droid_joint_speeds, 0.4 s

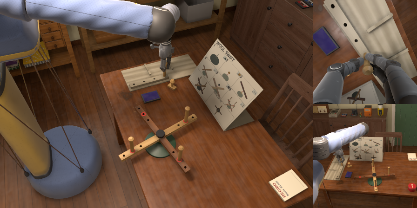R joints 77 20 -109 83 -65 -10 97, 767 -51 860, 0 0 -100, 56 83 0, 3, tips 0 -13 177, 15 10 178, -15 15 179. Torso joints 929. Base. Camera 338 -1143 1917, 21 61 -77, 95 -32 1

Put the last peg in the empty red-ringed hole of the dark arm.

[0.00, 0.00, 0.00, 0.01, -0.01, 0.00, 0.01, 1.00, 0.000, 0.000, 0.000, 0.000, 0.000, 0.000, 0.000, 0.000, 0.000, 0.000, 0.000, 0.000, 0.000]
